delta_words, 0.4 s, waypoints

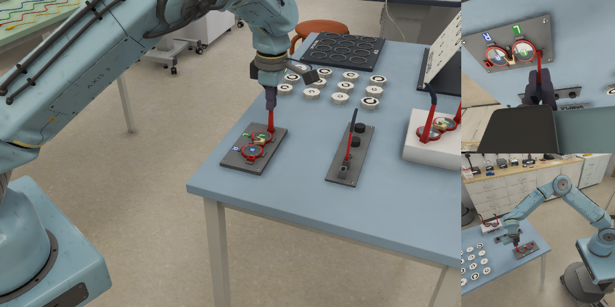R 70 446 805, 0 100 0, 40 0 92, 5. Base. Camera 534, -2 58 81, 100 4 0

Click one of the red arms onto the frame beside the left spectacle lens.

R down 15 close 5
